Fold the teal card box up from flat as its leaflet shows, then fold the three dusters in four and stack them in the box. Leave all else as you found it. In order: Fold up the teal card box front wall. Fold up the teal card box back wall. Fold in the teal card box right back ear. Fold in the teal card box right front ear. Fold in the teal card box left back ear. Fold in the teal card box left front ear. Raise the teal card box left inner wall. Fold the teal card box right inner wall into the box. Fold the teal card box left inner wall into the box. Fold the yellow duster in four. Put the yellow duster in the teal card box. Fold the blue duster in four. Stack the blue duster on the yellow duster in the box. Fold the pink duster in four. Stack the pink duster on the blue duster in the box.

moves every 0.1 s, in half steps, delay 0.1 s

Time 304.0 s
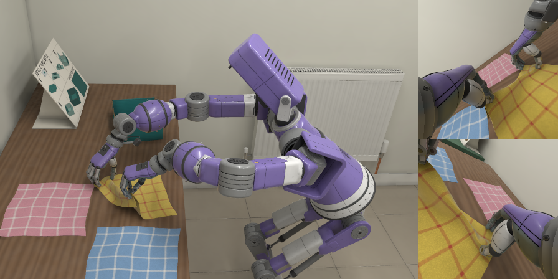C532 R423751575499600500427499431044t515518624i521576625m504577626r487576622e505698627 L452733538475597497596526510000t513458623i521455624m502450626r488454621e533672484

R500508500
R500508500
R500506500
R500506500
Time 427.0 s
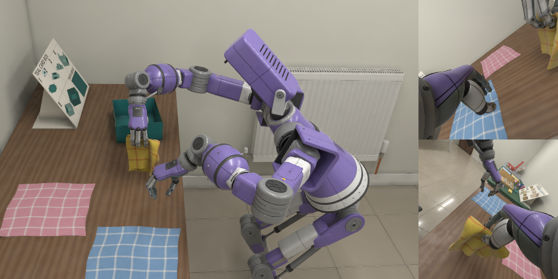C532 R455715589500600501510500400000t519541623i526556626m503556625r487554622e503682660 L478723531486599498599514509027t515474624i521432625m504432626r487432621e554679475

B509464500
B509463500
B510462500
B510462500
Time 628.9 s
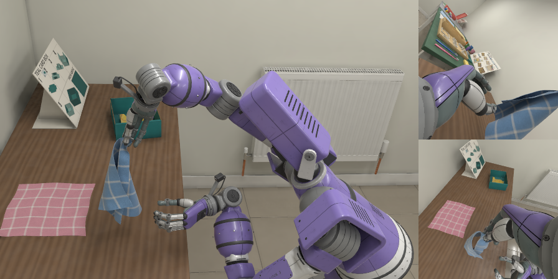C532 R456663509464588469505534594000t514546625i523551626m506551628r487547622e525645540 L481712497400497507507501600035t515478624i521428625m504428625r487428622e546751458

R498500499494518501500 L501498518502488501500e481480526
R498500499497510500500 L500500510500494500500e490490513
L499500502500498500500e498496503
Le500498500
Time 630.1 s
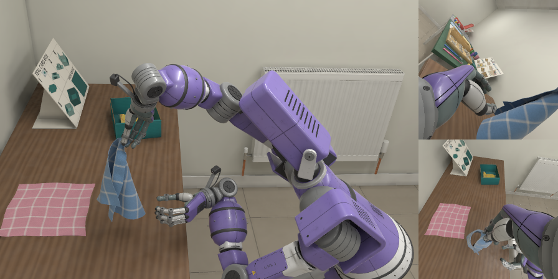C532 R456663509460587471515537592000t514546625i523551626m506551628r487547622e525645538 L481712500400496499499500600035t515478624i521428625m504428625r487428622e543748462

hold
hold
hold
hold
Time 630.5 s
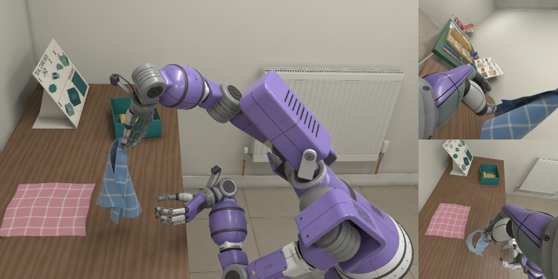C532 R456663509460587471515537592000t514546625i523551626m506551628r487547622e525645538 L481712500400496499499500600035t515478624i521428625m504428625r487428622e543748462

hold
hold
hold
hold
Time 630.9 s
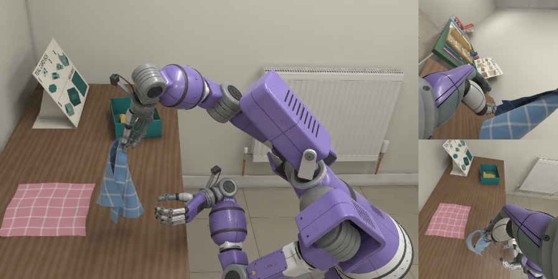C532 R456663509460587471515537592000t514546625i523551626m506551628r487547622e525645538 L481712500400496499499500600035t515478624i521428625m504428625r487428622e543748462

hold
hold
hold
hold
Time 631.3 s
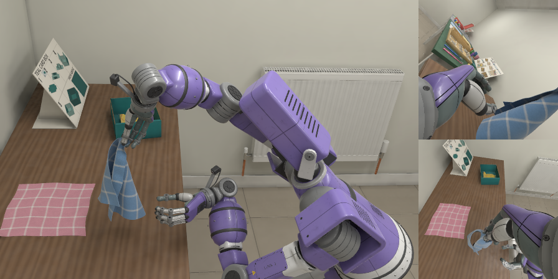C532 R456663509460587471515537592000t514546625i523551626m506551628r487547622e525645538 L481712500400496499499500600035t515478624i521428625m504428625r487428622e543748462

hold
hold
hold
hold
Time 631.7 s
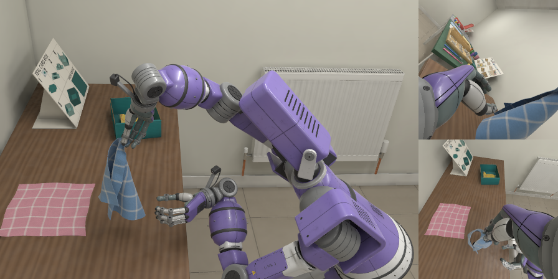C532 R456663509460587471515537592000t514546625i523551626m506551628r487547622e525645538 L481712500400496499499500600035t515478624i521428625m504428625r487428622e543748462

hold
hold
hold
hold
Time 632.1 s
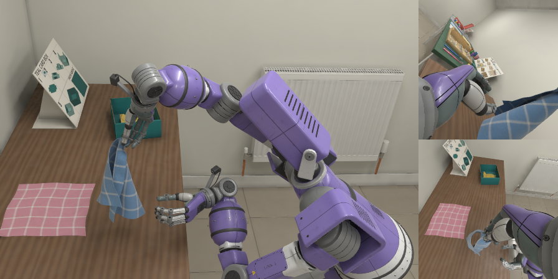C532 R456663509460587471515537592000t514546625i523551626m506551628r487547622e525645538 L481712500400496499499500600035t515478624i521428625m504428625r487428622e543748462

hold
hold
hold
hold
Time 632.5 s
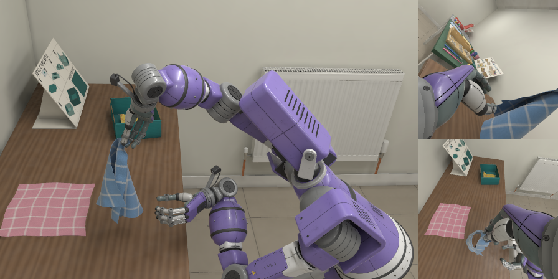C532 R456663509460587471515537592000t514546625i523551626m506551628r487547622e525645538 L481712500400496499499500600035t515478624i521428625m504428625r487428622e543748462

hold
hold
hold
hold
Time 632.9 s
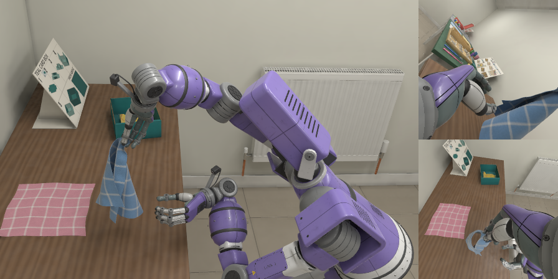C532 R456663509460587471515537592000t514546625i523551626m506551628r487547622e525645538 L481712500400496499499500600035t515478624i521428625m504428625r487428622e543748462

hold
hold
hold
hold
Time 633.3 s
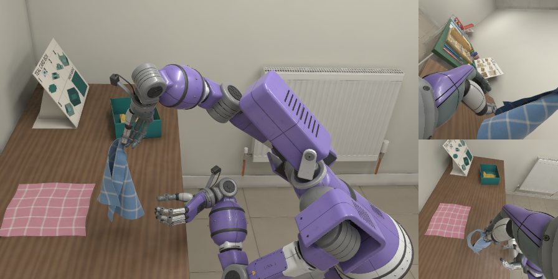C532 R456663509460587471515537592000t514546625i523551626m506551628r487547622e525645538 L481712500400496499499500600035t515478624i521428625m504428625r487428622e543748462

hold
hold
hold
L498500489500506500500t500499500m500501500r500502500
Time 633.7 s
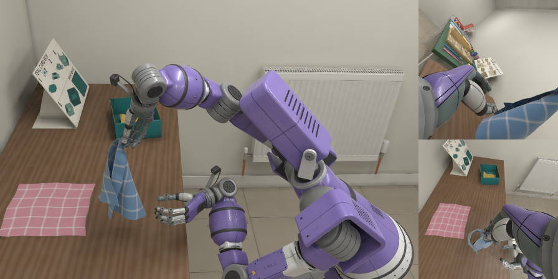C532 R456663509460587471515537592000t514546625i523551626m506551628r487547622e525645538 L481712500400496499499500600035t515478624i521428625m504428625r487428622e543748462

L498502476500514503500t500495500i500504500m500505500r500506500
R501500498 L494502461500522503500t500495500r500505500e518524436
L492502454502528504500i500504500m500505500e531528426
L489502454501530506500t500498500i500501500m500501500e530520417
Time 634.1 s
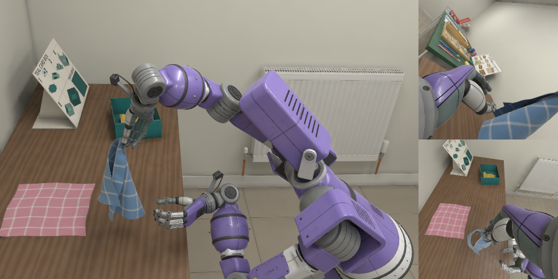C532 R456663508460587471515537592000t514546625i523551626m506551628r487547622e525645538 L480712494401495511511500599026t515473624i521432625m504432625r487433622e546752450

L484500458501532506500t501491498i500505499m500502499
L480500467501532506500t500498500i500501500m500501500
L478500473502532504500t500494498i500503499m500503499
L476502482502530504500t499504501i500499501m500500501
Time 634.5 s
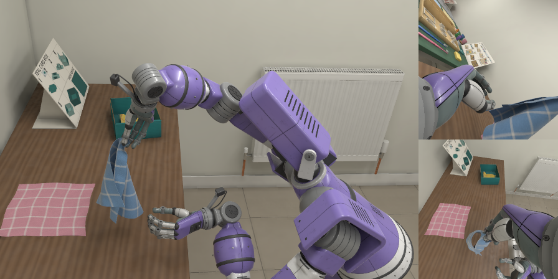C532 R456663508460587471515537591000t514546625i523551626m506551628r487547622e525645538 L477712487406491533534500594019t516468624i521435625m504435625r487433622e551753432

L473500490502530504500
L468500493502528504500e518494459
L462500494502528504500e521500468
L460502497502528504500t500501500e518500476
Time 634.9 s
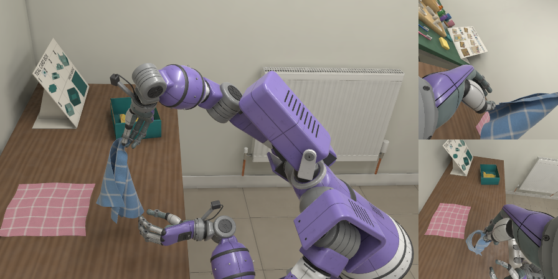C532 R456663508460587471515537592000t514546625i523551626m506551628r487547622e525645538 L471712486416488553553500585022t515471624i521434626m504435626r487433622e554751422

L456500499502528504500e509498482
L449500502502528504500e501496488
L448500506503528502500e495494496
L454500508503524502500e492498507
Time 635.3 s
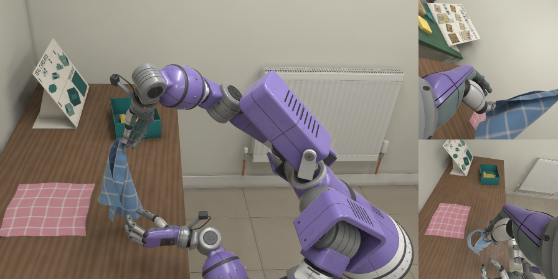C532 R456663508460587471515537591000t514546625i523551626m506551628r487547622e525645538 L463712487427485566567500574023t515472624i521434626m504435626r487433622e555751420

L467500508502516501500e493502512
L481500506500508500500
hold
hold
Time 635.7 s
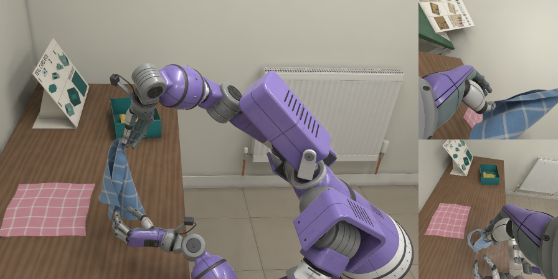C532 R456663508460587471515537592000t514546625i523551626m506551628r487547622e525645538 L456712488436483575576500564023t515472624i521434626m504435626r487433622e554750421

hold
hold
hold
hold
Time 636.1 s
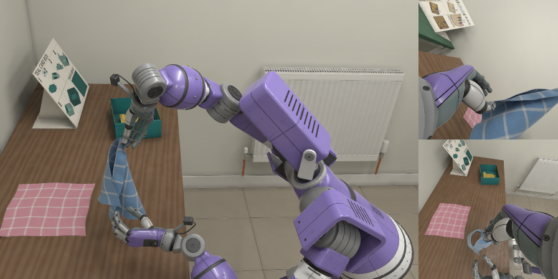C532 R456663508460587471515537592000t514546625i523551626m506551628r487547622e525645538 L456712488436483575576500565023t515472624i521434626m504435626r487433622e554750421

hold
hold
hold
hold
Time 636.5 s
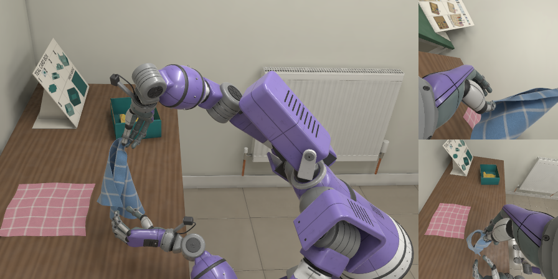C532 R456663508460587471515537592000t514546625i523551626m506551628r487547622e525645538 L456712488436483575576500565023t515472624i521434626m504435626r487433622e554750421

hold
hold
hold
hold
